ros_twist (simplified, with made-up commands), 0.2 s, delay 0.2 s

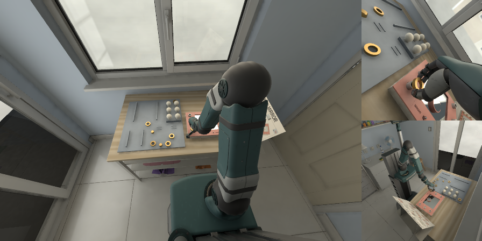R 481 40 835, 11 -10 -99, 97 22 8, 30, tips 15 23 124, 21 69 125, 4 68 126. Base. Head -5 52. Camera 15 166 1528, 61 -6 -79, -9 -100 0

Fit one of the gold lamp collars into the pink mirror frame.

twist: {linear: {x: -0.004, y: 0.012, z: -0.008}, angular: {x: -0.20, y: -0.04, z: 0.32}}
gripper: {position: 0.016}
thumb: {thumb_x: 0.000, thumb_y: 0.000, thumb_z: 0.000}
index: {index_x: 0.000, index_y: 0.000, index_z: 0.000}
middle: {middle_x: 0.000, middle_y: 0.000, middle_z: 0.000}
cmd_vel: {linear: {x: 0.000, y: 0.000}, angular: {z: 0.00}}
head: {pan: 0.00, tilt: 0.00}
